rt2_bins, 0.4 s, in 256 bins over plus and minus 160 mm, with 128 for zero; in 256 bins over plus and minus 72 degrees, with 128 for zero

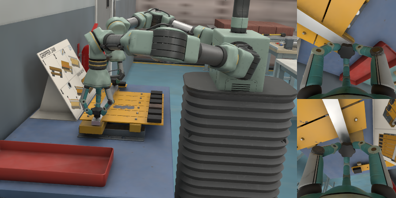R 536 -143 112, 0 0 -100, 67 -74 0, 33, tips 0 -23 146, 23 12 146, -21 13 146. L 536 294 111, 0 0 -100, -91 42 0, 33, tips 0 24 145, 21 -13 145, -21 -12 145. Base. Camera 329 1415 516, 3 -95 -30, -100 -5 5

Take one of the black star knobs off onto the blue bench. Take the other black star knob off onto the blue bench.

0 128 128 130 128 128 190 222 128 127 129 128 128 128 127 129 129 128 128 131 128 128 185 222 128 128 128 128 128 128 128 128 128 128 128 128
